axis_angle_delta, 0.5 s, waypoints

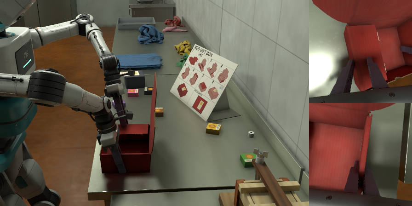R 480 -168 18, 25 -1 -97, -4 -100 0, 9. L 485 56 89, 22 -35 -91, -12 -94 33, 35. Base. Camera 541 -1266 750, 5 92 -40, 100 -6 -1

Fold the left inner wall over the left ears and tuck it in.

right position: -0.2 -0.1 -1.2; rotation: 0.04 0.99 0.16 0.5; gripper: 0.0
left position: 0.2 0.0 -2.4; rotation: 0.97 0.03 0.25 10.8; gripper: 2.6
base: 0.0 0.0 0.0
